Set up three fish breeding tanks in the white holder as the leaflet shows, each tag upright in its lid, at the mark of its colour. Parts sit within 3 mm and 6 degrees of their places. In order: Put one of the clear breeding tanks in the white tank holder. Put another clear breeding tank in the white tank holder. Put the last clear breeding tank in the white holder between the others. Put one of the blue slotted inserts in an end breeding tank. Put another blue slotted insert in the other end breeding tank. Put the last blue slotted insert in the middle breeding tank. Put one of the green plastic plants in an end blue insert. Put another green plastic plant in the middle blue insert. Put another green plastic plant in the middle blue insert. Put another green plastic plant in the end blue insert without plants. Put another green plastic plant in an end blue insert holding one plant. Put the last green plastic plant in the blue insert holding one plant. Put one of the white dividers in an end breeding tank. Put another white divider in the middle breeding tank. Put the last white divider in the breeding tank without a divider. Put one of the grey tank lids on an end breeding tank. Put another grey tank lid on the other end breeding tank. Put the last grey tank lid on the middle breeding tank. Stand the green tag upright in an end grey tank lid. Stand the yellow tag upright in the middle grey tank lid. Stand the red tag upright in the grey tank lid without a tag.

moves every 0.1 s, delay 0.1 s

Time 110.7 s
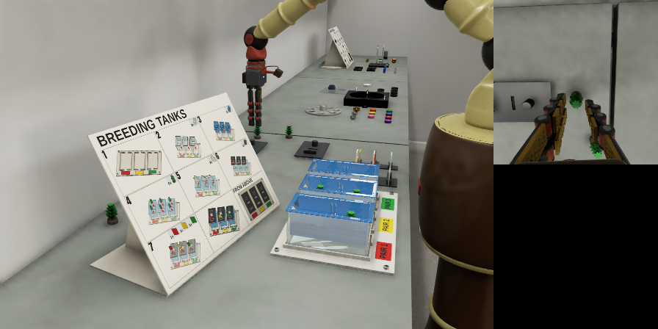C520 R507604647500600499530500595035e581485591

R501514499
R501506498
R501500498
hold
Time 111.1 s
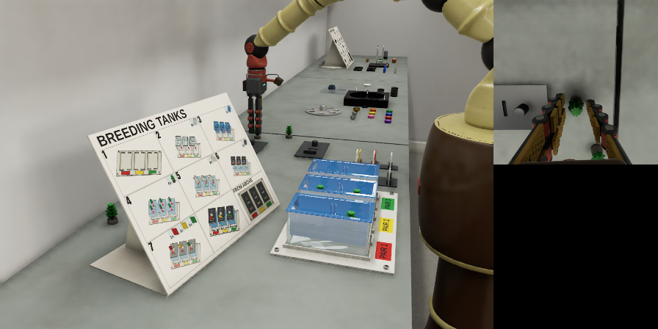C520 R507608647500600500530501595035e581487591

hold
hold
hold
R501498499501500500474
hold
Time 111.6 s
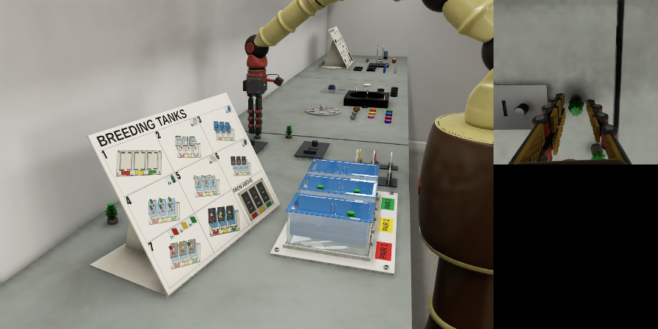C520 R507608647500600500530500595035e581487591

R501498498500500500500
hold
hold
hold
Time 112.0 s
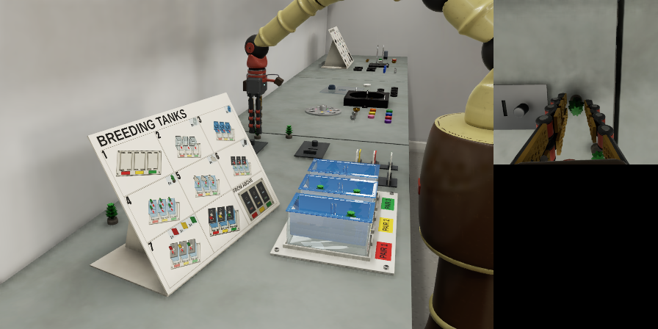C520 R507608647500600500530500595024e581487591

hold
hold
hold
hold
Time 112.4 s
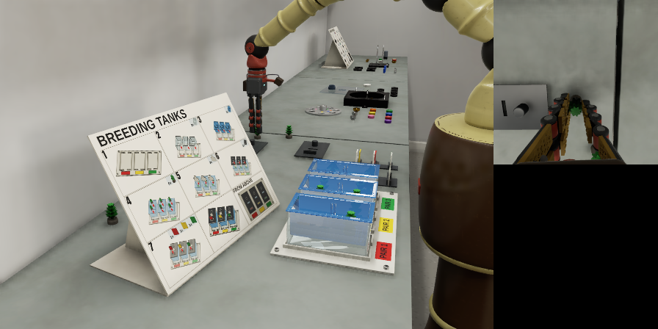C520 R507608647500600500530500595019e581487591

hold
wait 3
R501497498
hold
R501497499
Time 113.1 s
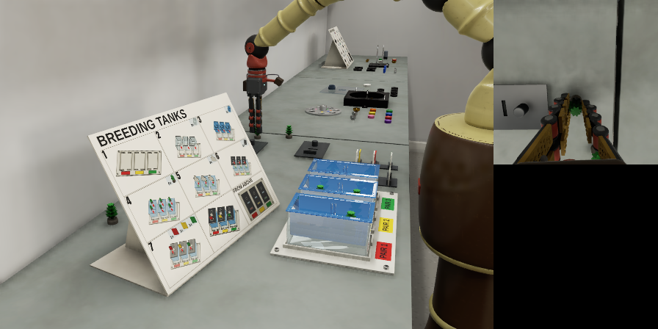C520 R507608647500600500530500595019e581487591

hold
hold
R502483494
R504469487
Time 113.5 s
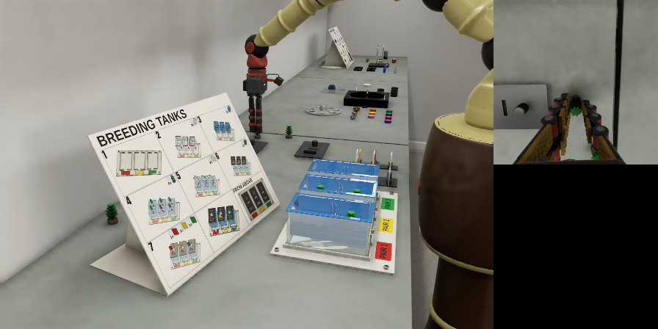C520 R508607646500600500530500595019e582485591

R508462473
R513468457
R514474446
R516481440
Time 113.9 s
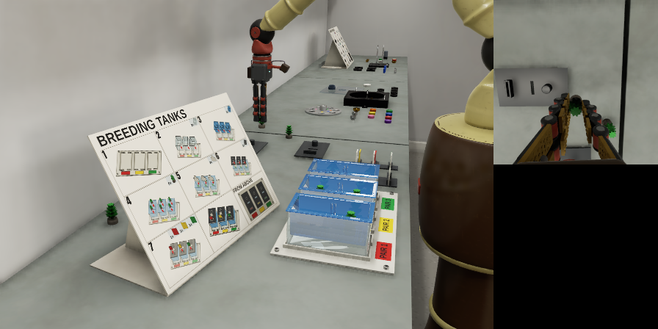C520 R512593631499600501530499595019e588468580

R517485438
R517485437
R517484437
R518484438
